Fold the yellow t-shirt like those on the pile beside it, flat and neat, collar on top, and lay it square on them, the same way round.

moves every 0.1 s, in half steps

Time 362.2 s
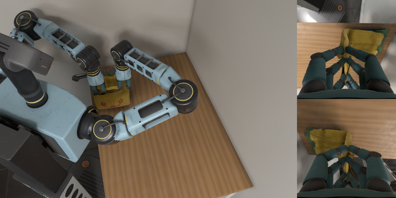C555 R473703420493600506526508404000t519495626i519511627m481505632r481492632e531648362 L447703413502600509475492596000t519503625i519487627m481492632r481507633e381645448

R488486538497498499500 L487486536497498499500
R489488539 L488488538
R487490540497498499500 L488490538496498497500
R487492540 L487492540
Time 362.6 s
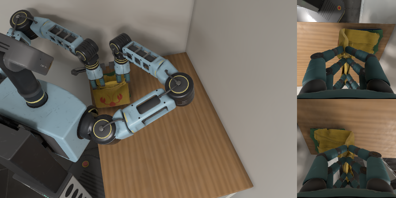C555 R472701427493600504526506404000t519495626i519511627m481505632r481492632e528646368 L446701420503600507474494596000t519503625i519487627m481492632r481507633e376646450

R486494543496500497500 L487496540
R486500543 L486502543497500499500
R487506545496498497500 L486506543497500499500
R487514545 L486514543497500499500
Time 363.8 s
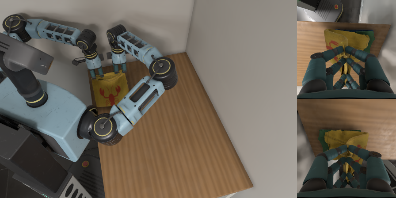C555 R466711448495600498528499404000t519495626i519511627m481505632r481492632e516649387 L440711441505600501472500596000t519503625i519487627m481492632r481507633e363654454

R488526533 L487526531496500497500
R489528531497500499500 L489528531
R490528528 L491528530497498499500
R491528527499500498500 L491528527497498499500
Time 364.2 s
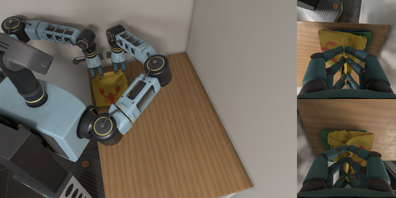C555 R464715453495600496528498404000t519495626i519511627m481505632r481492632e511651392 L439715446505600499472502596000t519503625i519487627m481492632r481507633e360657455

R492526524499500498500 L492526524
R493526522499498498500 L493524522
R495524521499498498500 L492524520499500498500
R494522519 L493524517497500499500
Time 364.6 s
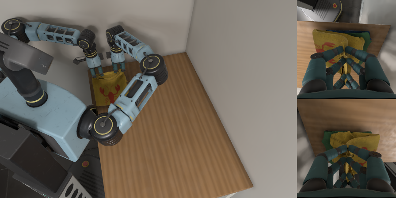C555 R463720457496600495528496404000t519495626i519511627m481505632r481492632e507654396 L438720450506600498472504596000t519503625i519487627m481492632r481507633e358659455

R495522516497500499500 L494522514
R494518514 L496518513
R497516511 L495516512
R497510506
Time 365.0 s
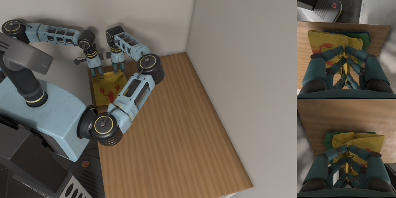C555 R463723460496600494528495404000t519495626i519511627m481505632r481492632e504656398 L437723452506600497472505596000t519503625i519487627m481492632r481507633e357661455

L497506504
hold
R499500498
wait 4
R498502501 L500502500497500499500
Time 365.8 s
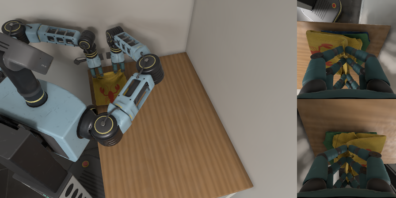C555 R462723460496600494528495404000t519495626i519511627m481505632r481492632e504656399 L437723453506600497472505596000t519503625i519487627m481492632r481507633e357662455

R498504505497500499500 L497504504
R497508508 L497508508497498499500
R495510512497498499500 L495510512
R496512513 L496512513497498499500
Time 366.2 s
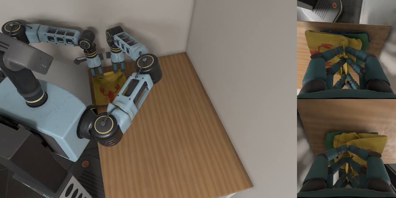C555 R462725462497600492528494404000t519495626i519511627m481505632r481492632e502657400 L436725454507600496471506596000t519503625i519487627m481492632r481507633e357663455

R494512514497498499500 L494512514
R495514516 L494514514497498499500
R495514516497498499500 L495514516497500499500
R495514516497498499500 L495516516497498499500
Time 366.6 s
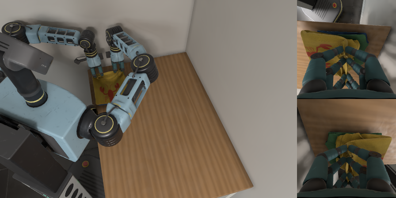C555 R461727464497600491529492405000t519495626i519511627m481505632r481492632e498660402 L436727456507600494471508595000t519503625i519487627m481492632r481507633e356664455

R495516516497498499500 L495516516496498497500
R495516516497500499500 L495516516
R495514516497500499500 L495514516496500500500
R495514516496500497500 L494514514496500500500
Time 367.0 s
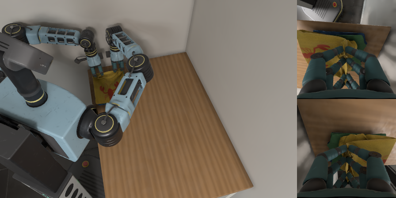C555 R461729467497599489530490405000t519495626i519511627m481505632r481492632e493662405 L435729459508599492470510595000t519503625i519487627m481492632r481507633e355666455

R496514513 L495514512
R495514512 L495514512
R497512511499500498500 L497512511499500498500
R497512508 L498510510497500499500
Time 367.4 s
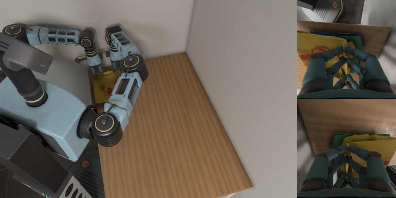C555 R460732470498599487530488405000t519495626i519511627m481505632r481492632e489664406 L434732461508599490470512595000t519503625i519487627m481492632r481507633e355667455

R497510508 L497510508
R498508505497500499500 L497508508
R498506505 L498508505
R497506504 L498506505499500498500
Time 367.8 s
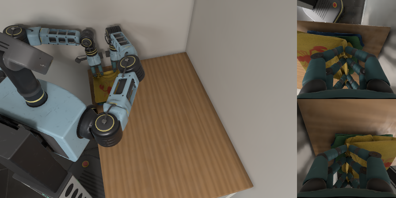C555 R459734471499599485530486405000t519495626i519511627m481505632r481492632e485666408 L434734463508599489470513595000t519503625i519487627m481492632r481507633e355668455

R499506503 L499504503
L498502501
hold
hold
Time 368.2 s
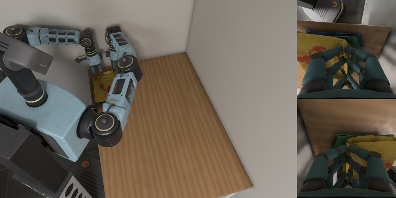C555 R459734472499599485530486405000t519495626i519511627m481505632r481492632e483667408 L434734464509599488470514595000t519503625i519487627m481492632r481507633e354669455

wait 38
R501498497t500523484i500464472m500453451r500549451 L500500500501500502500t500478485i500536473m500550449r500450448
R502498499503500501500t500511493i500476486m500467473r500535473 L501500502503500501500t500490495i500524487m500536472r500464471
R500498500505500502500t500490503i500501501m500499495r500502495 L499500503504500503500t500512504i500500501m500504494r500496494
R501500502t500477505i500517504m500522499r500480499 L499500503505500502500t500525506i500485504m500480499r500520499
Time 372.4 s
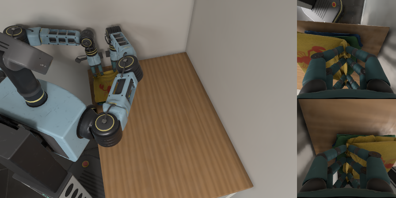C555 R459734473499599487530488405003t519491627i519511627m481506630r481491631e484667408 L433735465508599490470512595004t519508627i519488627m481492631r481508631e355669455

R500500500505500502500t499474505i500521505m500526500r500477499 L499500503505500502500t500527505i500482504m500477499r500524499
R498500501505500502500t499481503m500526501r500476501 L501500502505500502500i500482504m500476500r500525500
R498500501505500502500t500494500i500509501m500512500r500489500 L499498503505500502500t500506501i500492502m500489500r500512500
R499500503505500502500i500502500m500503500r500497500 L499498503505500502500i500498500m500497500r500503500
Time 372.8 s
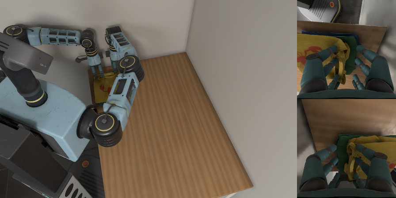C555 R459735473498599489530491405044t518470631i519530631m481530631r481469631e485667408 L433735466507599492470509595044t519530631i519471632m481470631r481531631e355668455

R501500502505500502500r500501500 L499498503507500501500t500498500
R501500502505500502500t500501500 L499500503r500498500
R501498502505500502500 L499500503505500502500r500499500
R500498500505500502500 L499500503505500502500
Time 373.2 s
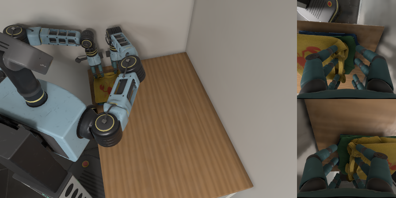C555 R459735474497600492530494405042t519471631i519530631m481529631r481470631e486667407 L433735466507600495470506595041t519529631i519471631m481471631r481529631e355668455

R498500501505500502500 L499500503505500502500
R498500501505500502500 L501500502505500502500
R499500503507500501500 L499500503505500502500
R501500502507500501500 L499500503505500502500
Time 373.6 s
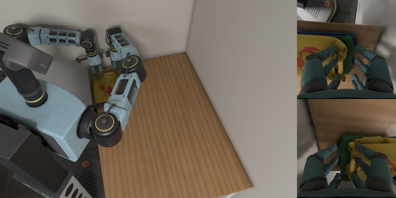C555 R459735475496600495530497405042t519471631i519530631m481529631r481470631e487666407 L433735467506600498470503595041t519529631i519471631m481471631r481529631e355667455

R501500502505500502500 L499500503505500502500
R501500502505500502500 L501500502505500502500
hold
L500500500
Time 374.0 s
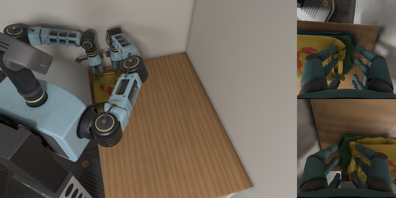C555 R459735476496600498530499405042t519471631i519530631m481529631r481470631e489666406 L433735468505600501470501595041t519529631i519471631m481471631r481529631e356667455

hold
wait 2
R499498498503500501500 L499498498503500501500
L498498501
R498498501504500503500 L499498503504500500500
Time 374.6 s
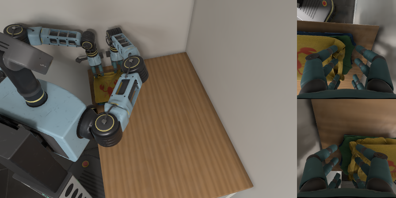C555 R459735476495600499530501405042t519471631i519530631m481529631r481470631e489666406 L433735468505600502470500595041t519529631i519471631m481471631r481529631e356667455

R499498503504500503500 L499498503504500500500
R499498503505500502500 L499498503505500502500
R499498503 L497498504505500502500
R497498504507500501500 L497498504505500502500
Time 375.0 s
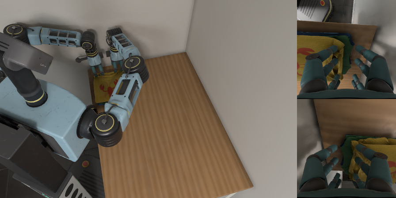C555 R458735477494600501530503405042t519471631i519529631m481529631r481470631e490666406 L433735469504600504470497595041t519529631i519471631m481471631r481529631e356667455

R498498505 L498498505507500501500
R498496505507500501500 L498498505507500501500
R498496505508500503500 L498496505508500503500
R498496505508500503500 L498496505508500503500
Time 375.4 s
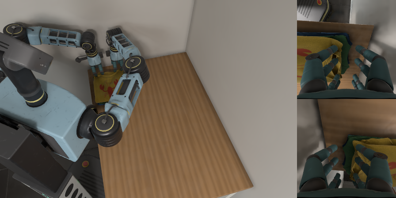C555 R458735478494600505530506405042t519471631i519529631m481529631r481470631e490666406 L432735470504600508470494595041t519529631i519471631m481471631r481529631e356666455

R498496505508500503500 L497496508508500503500
R498496505508500503500 L497496508508500503500
R497494508508500503500 L497496508508500503500
R496494509508500503500 L497494508508500503500
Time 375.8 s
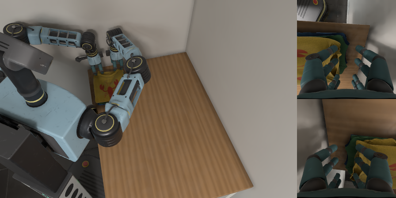C555 R457734480492599510530511405042t519471631i519529631m481529631r481470631e492665405 L432734472502599513470488595041t519529631i519471631m481471631r481529631e356665455

R497492508508500503500 L497492508508500503500
R498492505510500502500 L497492506508500503500
R499490503510500502500 L497490504510500502500
R500486500508500503500 L498486501510500502500
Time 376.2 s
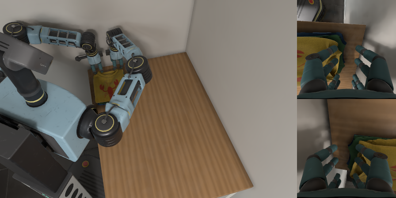C555 R457733482491599514530516406042t519471631i519529631m481529631r481470631e493665405 L431733474501598517470484594041t519529631i519471631m481471631r481529631e356664455

R499480498508500503500 L499480498508500503500
R500472496508500503500 L501472497508500503500
R499466494508500503500 L502466495
R501460493 L502460495507500501500
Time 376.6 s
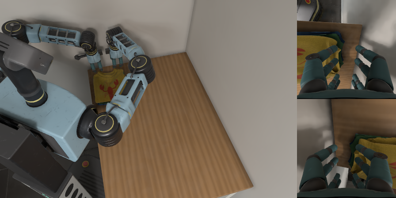C555 R457729482490598519529521407042t519471631i519529631m481529631r481470631e496663404 L431729474500598521471480593041t519529631i519471631m481471631r481529631e356662455

R503458492505498502500 L503460492505500502500
R503462492 L501462493505500502500
R503464492503500501500 L502464490
R503468487 L503468487500500500500e505478497
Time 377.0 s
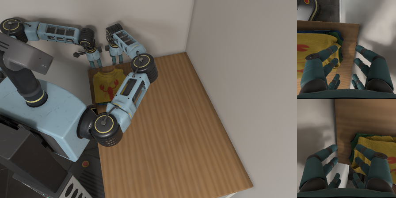C555 R457723481489597521529523407042t519471631i519529631m481529631r481470631e499659402 L432723473499597524471477593041t519529631i519471631m481471631r481529631e356659455

R502470483497500499500 L503470485497500499500e505480497
R505472479 L506472481496500500500e504486498
R506474477495500498500 L506474477496500500500
R507478474495500498500 L507476474496500500500
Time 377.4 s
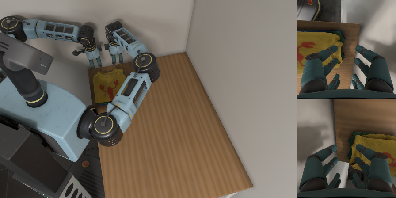C555 R458718478490598519530521407042t519471631i519529631m481529631r481470631e500657401 L432718470500598522471479593041t519529631i519471631m481471631r481529631e357657454

R507478474495500498500 L506478472495500498500
R507480474 L507480474
R507482474496500500500 L507482474495500498500
R507484474496500500500 L506484477
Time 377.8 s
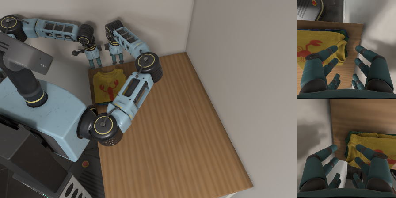C555 R459715474490598517530519406042t519471631i519529631m481529631r481470631e503655399 L433715466500598519471482594041t519529631i519471631m481471631r481529631e357656454

R506486477 L505486479
R502490483497500499500 L503490485
hold
hold
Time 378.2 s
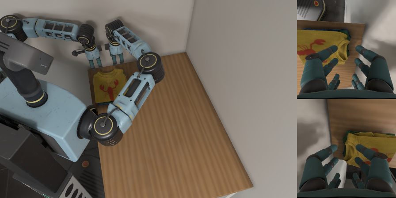C555 R460714472491598515530517406042t519471631i519529631m481529631r481470631e504653398 L434714464500598519471482594041t519529631i519471631m481471631r481529631e358655454

hold
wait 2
R503498485
R507500474499500498500e514492488
R511500461e522486482
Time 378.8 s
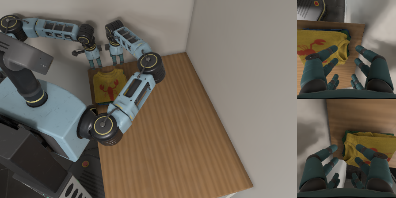C555 R460714470491598515530517406042t519471631i519529631m481529631r481470631e506653397 L434714464500598519471482594041t519529631i519471631m481471631r481529631e358655454

R512500453
R513500446498500496500
R515500443496500497500
R515502438496500497500
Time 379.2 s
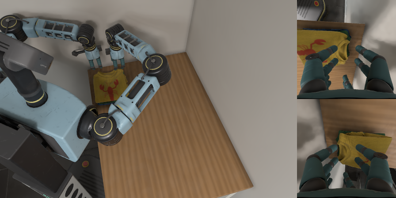C555 R462714463492599515530516406042t519471631i519529631m481529631r481470631e511650392 L434714464500598519471482594041t519529631i519471631m481471631r481529631e358655454

R516502435496500497500
R517504433496500497500
R516504431495500496500
R518504430495500496500
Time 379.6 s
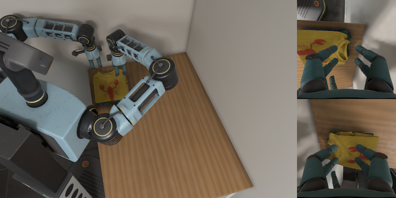C555 R465715454494599513530515406042t519471631i519529631m481529631r481470631e517649386 L434714464500598518471482594041t519529631i519471631m481471631r481529631e358655454

R517506428495500496500
R517508428495500496500
R517508428495500496500
R515510429
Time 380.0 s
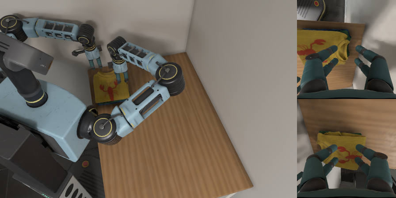C555 R468716442496599512530512405042t519471631i519529631m481529631r481470631e522649380 L434714464500598519471482594041t519529631i519471631m481471631r481529631e358655454

R517512428
R516516426500500500500
R518518426
R516522426502500499500e529508447
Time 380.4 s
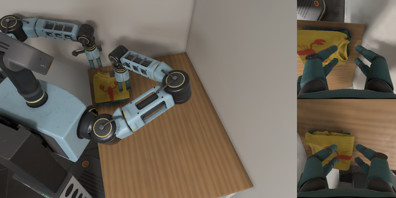C555 R471719429497599511530512405042t519471631i519529631m481529631r481470631e527650371 L434714464500598518471482594041t519529631i519471631m481471631r481529631e358655454

R513524430e527506448
R511528438503500501500
R508530446
R508530458
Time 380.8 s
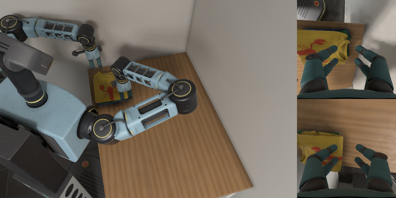C555 R473723419497599513530514406042t519471631i519529631m481529631r481470631e531651363 L434714464500598519471482594041t519529631i519471631m481471631r481529631e358655454

R506530468
R501532477
R501532484500500500500
R499534489
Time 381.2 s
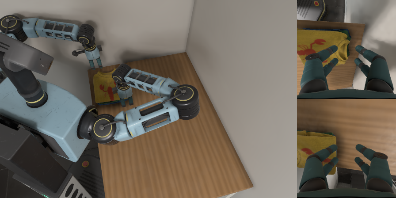C555 R474728415496599513530514406042t519471631i519529631m481529631r481470631e533654360 L434714464500598519471482594041t519529631i519471631m481471631r481529631e358655454

R500532491
R498534492
R498532492
R499532494
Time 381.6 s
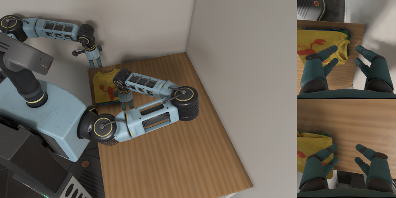C555 R474734414496599513530514406042t519471631i519529631m481529631r481470631e533657361 L434714464500598519471482594041t519529631i519471631m481471631r481529631e358655454

R497530495
R498530496
R498528496
R499524498
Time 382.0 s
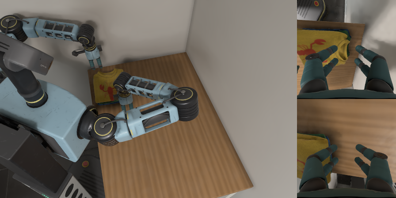C555 R474739413496599513530514406042t519471631i519529631m481529631r481470631e533659362 L434714464500598519471482594041t519529631i519471631m481471631r481529631e358655454

R499522498
hold
hold
hold
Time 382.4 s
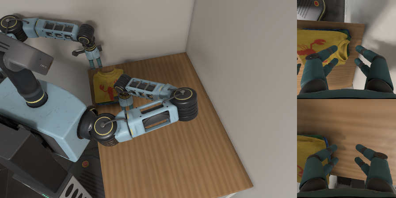C555 R474742413496599513530514406042t519471631i519529631m481529631r481470631e533660363 L434714464500598519471482594041t519529631i519471631m481471631r481529631e358655454

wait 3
R497500499
R496500500
hold
hold
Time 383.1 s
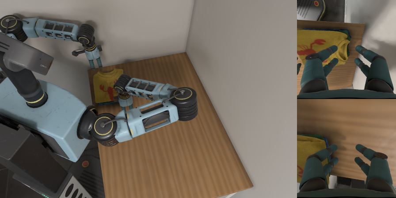C555 R474742414496599513530514406042t519471631i519529631m481529631r481470631e533660363 L434714464500598519471482594041t519529631i519471631m481471631r481529631e358655454

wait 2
R498500501
R497498504
R498498505
R498498505
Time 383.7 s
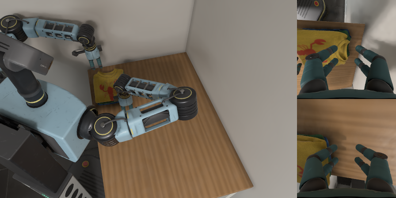C555 R474742414496599513530514406042t519471631i519529631m481529631r481470631e533660364 L434714464500598519471482594041t519529631i519471631m481471631r481529631e358655454

R497500506
R497500506e495492512
R497500506
R497498508
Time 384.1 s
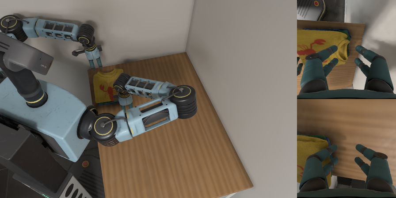C555 R473742415496599513530514406042t519471631i519529631m481529631r481470631e532659365 L434714464500598519471482594041t519529631i519471631m481471631r481529631e358655454

R496498509
R496498509
R496498509
R497500508
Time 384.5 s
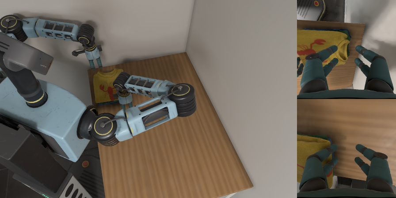C555 R473742417496599513530514406042t519471631i519529631m481529631r481470631e531659367 L434714464500598519471482594041t519529631i519471631m481471631r481529631e358655454

R497500506
R497500506
R497498506
R497498506
